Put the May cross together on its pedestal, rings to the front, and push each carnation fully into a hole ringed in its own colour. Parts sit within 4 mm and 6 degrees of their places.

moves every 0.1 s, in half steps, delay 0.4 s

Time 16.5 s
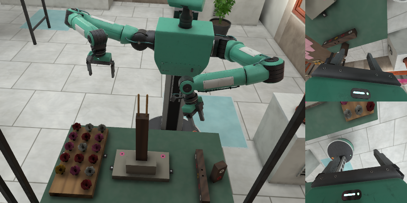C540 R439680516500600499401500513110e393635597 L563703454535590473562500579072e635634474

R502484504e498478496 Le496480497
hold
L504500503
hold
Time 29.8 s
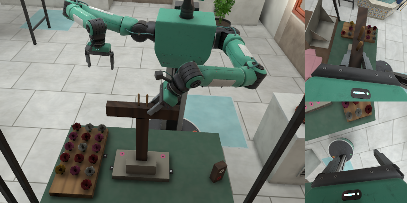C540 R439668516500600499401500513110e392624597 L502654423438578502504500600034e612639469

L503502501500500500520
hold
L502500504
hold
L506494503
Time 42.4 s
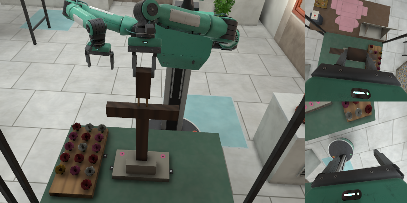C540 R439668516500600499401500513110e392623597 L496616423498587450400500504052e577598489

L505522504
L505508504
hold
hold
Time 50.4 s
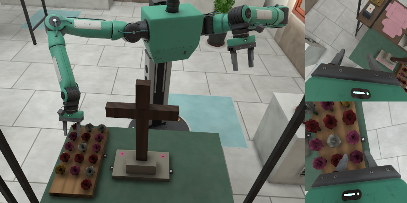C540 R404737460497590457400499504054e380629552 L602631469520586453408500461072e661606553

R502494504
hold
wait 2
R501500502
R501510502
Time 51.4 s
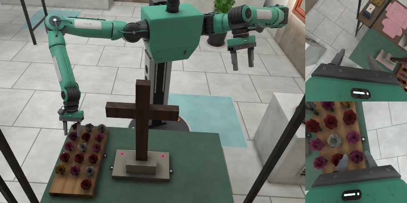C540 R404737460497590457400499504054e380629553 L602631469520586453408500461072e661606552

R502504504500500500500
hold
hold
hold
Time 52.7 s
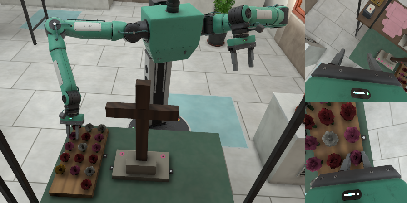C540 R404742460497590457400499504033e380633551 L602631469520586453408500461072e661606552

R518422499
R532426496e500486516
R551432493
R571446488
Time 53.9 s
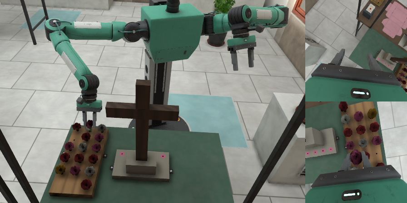C540 R433715454497590457400499504033e380634550 L602631469520586453408500461072e661606552

R609510482
R609510482498500501500
R609510482
R609510483
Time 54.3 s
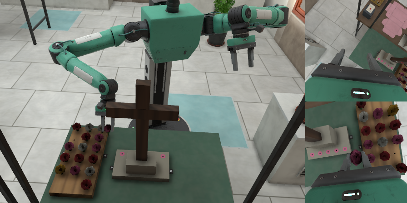C540 R456717450498590457400499505033e385659536 L602631469520586453408500461072e661606552

R609510482
R609510482
R609510482
R607512483
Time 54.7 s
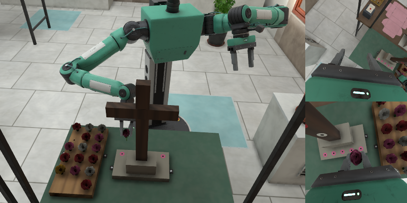C540 R478720446497590457400499505033e400679521 L602631469520586453408500461072e661606552

R605514484
R594520485
R580530488
R557538492
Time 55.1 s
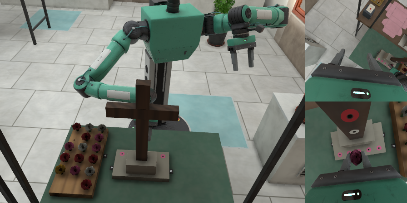C540 R501723441497590457400499505033e419691508 L602631469520586453408500461072e661606552

R530544497
R509534500
R499516503
hold
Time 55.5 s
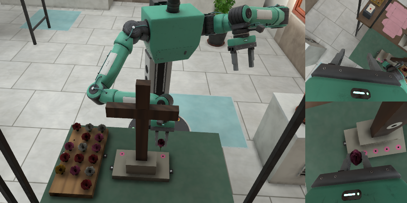C540 R520729438497590457400499505033e437696500 L602631469520586453408500461072e661606552

hold
R501498502
R500502500
R498508501
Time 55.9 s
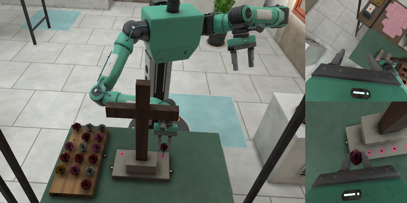C540 R522734438497590457400499505033e440699500 L602631469520586453408500461072e661606553

R498512501502500499500
R499514503
R499516503
R499518503e504514507
R499518503
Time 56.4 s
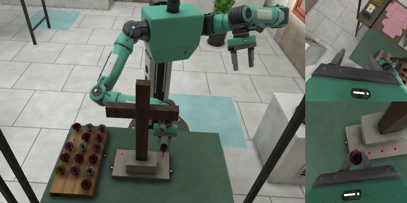C540 R522736437497590457400499505033e440699500 L602631469520586453408500461072e661606553

R499522503500500500504
R499522503
R499520503
hold
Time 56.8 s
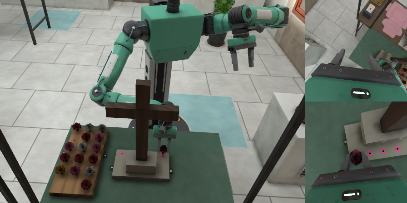C540 R522739437498590457400500504033e440700501 L602631469520586453408500461072e661606552

hold
hold
hold
hold
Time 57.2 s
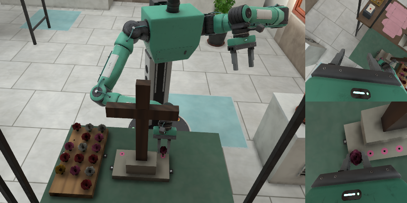C540 R522741437498590456400500505033e440701502 L602631469520586453408500461072e661606552

R499518503
R499526503
R499532503
R499530503
R499524503
hold
R499512503
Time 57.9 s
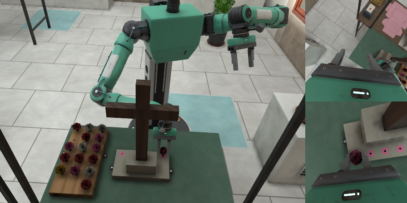C540 R522742437498590456400500505033e440702502 L602631469520586453408500461072e661606552

R497504504
hold
R497502504
hold
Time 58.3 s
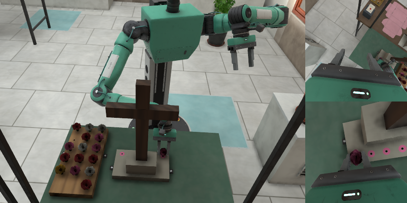C540 R522744437498590456400500505033e440702502 L602631469520586453408500461072e661606552

hold
R499502503500500500510
hold
R499500503
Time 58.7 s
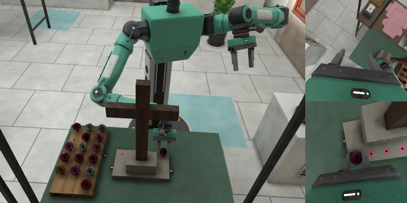C540 R522744437498590457400500504033e440702502 L602631469520586453408500461072e661606552

hold
R499494503
R499470503
R495442503
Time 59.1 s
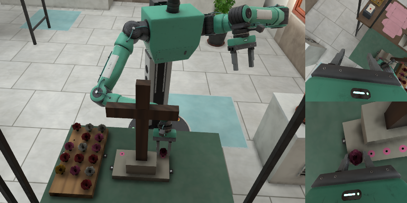C540 R522744437498590457400500504043e440702502 L602631469520586453408500461072e661606553

R476422502500502500500e487476489
R451420502501504502511
R421434502500506500500
R402450501500508500500
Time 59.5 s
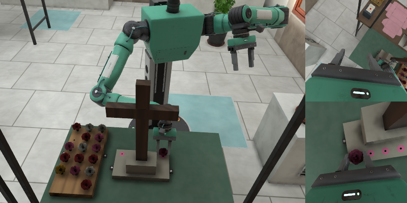C540 R521741437498590457400500504043e439701502 L602631469520586453408500461072e661606553

R391464500500510500500
R390468499500510500500e424468537
R390476494500508500500e428468539
R390482490501508502500e433466539
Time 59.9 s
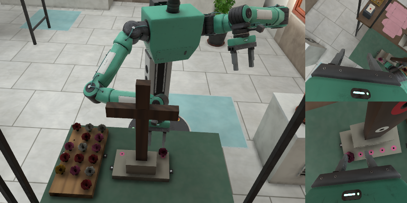C540 R509726437496590457400500508054e432695502 L602631469520586453408500461072e661606553

R389488481501508502500
R391494475500510500500
R392500470500508500500
R394506465500508500500
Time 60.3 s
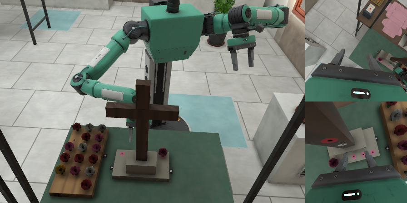C540 R486720436494590457401500514054e415688509 L602631469520586453408500461072e661606553

R396510459498508501500
R399514457498508501500
R403518455500506500500
R406520453500506500500
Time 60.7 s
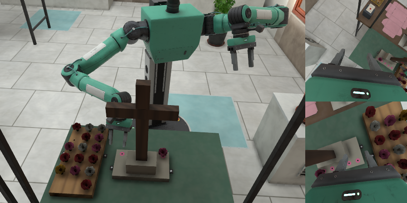C540 R463720430491590458402500520054e403680517 L602631469520586453408500461072e661606552

R407522455498506501500
R413526458498506501500
R420530462500506500500
R432536467500506500500
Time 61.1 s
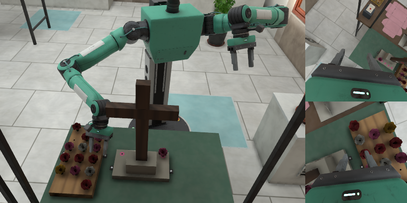C540 R442724421489590459403500525054e397675522 L602631469520586453408500461072e661606553

R453540476
R473540488
R489526497
hold
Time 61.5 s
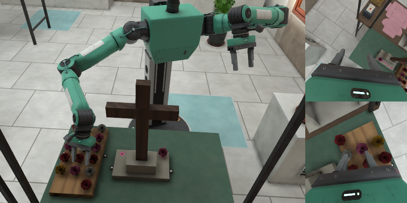C540 R424730412487591460404500529054e397675522 L602631469520586453408500461072e661606553

hold
hold
hold
hold
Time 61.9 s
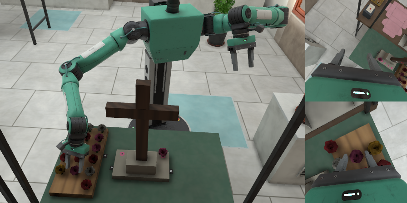C540 R418737409487590459405499530054e399678521 L602631469520586453408500461072e661606553

R501508502
R502518504501502502500
R502524504
R501520502
R501512502498500501500
hold
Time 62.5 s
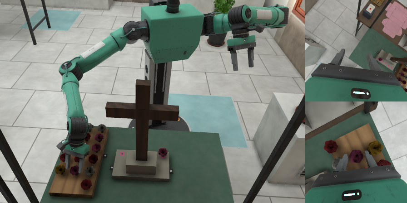C540 R418738409487590459405499530054e399678521 L602631469520586453408500461072e661606553

hold
hold
R501496502500500500472
hold
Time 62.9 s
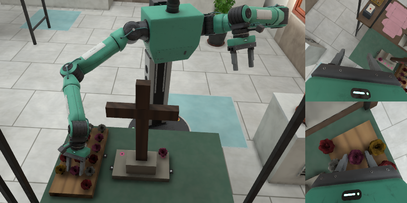C540 R418743409486590460405498531054e400680520 L602631469520586453408500461072e661606553

hold
R502498504
R502486504
R502464504e501498497
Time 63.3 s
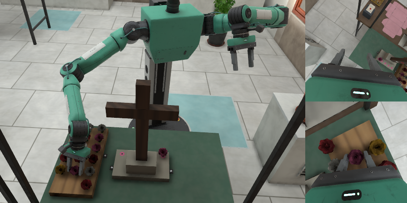C540 R418742409485590460405498531044e400680520 L602631469520586453408500461072e661606553

R502440504
R506430506500500500493
R517428511
R535432522500498500500
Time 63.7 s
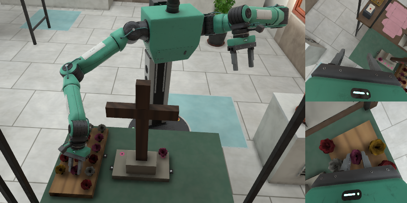C540 R418741409485590460405498531033e400680520 L602631469520586453408500461072e661606553

R555442534500496500500
R571456543500494500500
R584474550500494500500
R591486553500492500500
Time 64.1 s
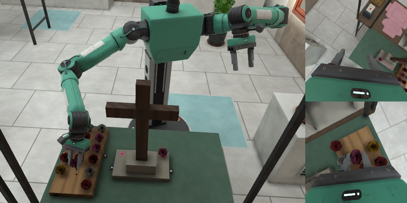C540 R421728410485590460405498531033e398676521 L602631469520586453408500461072e661606553

R594494556500492500500
R597496556500492500500
R599496555502492499500
R600496553502492499500
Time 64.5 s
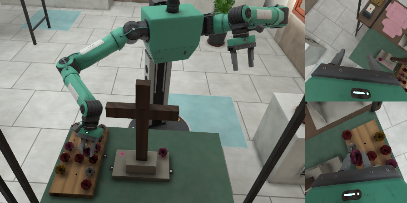C540 R436720419487590459404498527033e396673522 L602631469520586453408500461072e661606553

R602496549499492498500e534536475
R604496544499492498500
R605496538500492500500
R607494528500492500500
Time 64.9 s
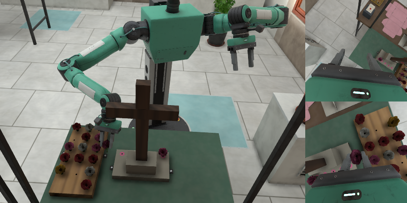C540 R456719430490590458402499521033e397675521 L602631469520586453408500461072e661606552

R610496517500490500500
R611496508500488500500
R604504498500488500500
R593522495500490500500e577536465
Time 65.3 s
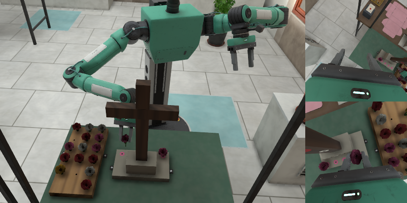C540 R478719438493590457401499515033e405682516 L602631469520586453408500461072e661606552

R571540496500492500500e560536481
R547552499
R525556500499498498500
R510552501
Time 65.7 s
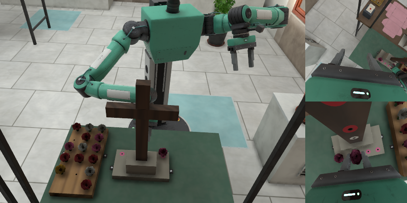C540 R500720439496590457400499508033e420689506 L602631469520586453408500461072e661606552

R501536502
R499516503
hold
hold
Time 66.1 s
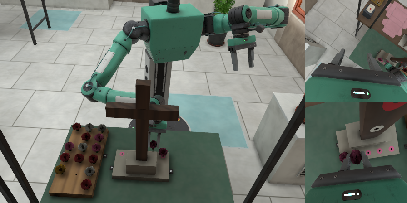C540 R509731438497590457400499505033e429695504 L602631469520586453408500461072e661606552

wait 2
R498502501
R498508501
R499512503
R501514502
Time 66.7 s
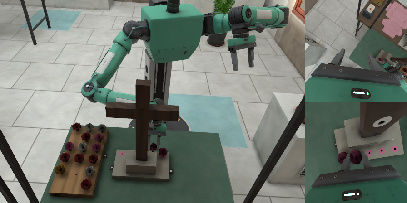C540 R509735438497590457400499505033e429697505 L602631469520586453408500461072e661606553

R501516502
R501516502
R499520503
R498526501
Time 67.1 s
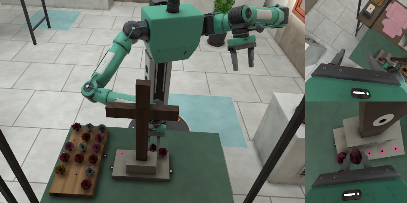C540 R508737438497590457400499505033e428697505 L602631469520586453408500461072e661606552

hold
hold
hold
hold
